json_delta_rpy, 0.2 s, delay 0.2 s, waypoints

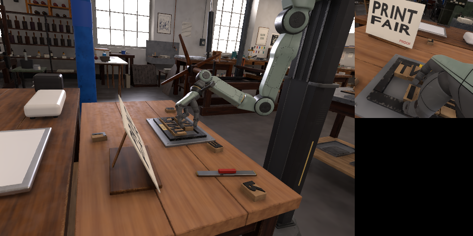R 531 -5 42, -7 40 -91, 99 11 -3, 31, tips 20 22 148, 20 90 150, 8 54 76, -13 52 68. Base. Camera 860 877 403, -28 -90 -34, -96 27 8

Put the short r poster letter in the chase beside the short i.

{"arm": {"position": {"x": 0.0, "y": 0.0, "z": 30.0}, "rotation": {"roll": 0.0, "pitch": -0.1, "yaw": 0.0}, "grip": 0.29, "thumb": {"thumb_x": -0.1, "thumb_y": -2.3, "thumb_z": 0.0}, "index": {"index_x": 0.0, "index_y": 2.2, "index_z": 0.0}, "middle": {"middle_x": 0.0, "middle_y": -1.0, "middle_z": 7.0}, "ring": {"ring_x": 0.0, "ring_y": -3.0, "ring_z": 7.0}}, "base": {"forward": -0.8, "left": 0.0, "turn_left": 0.0}}
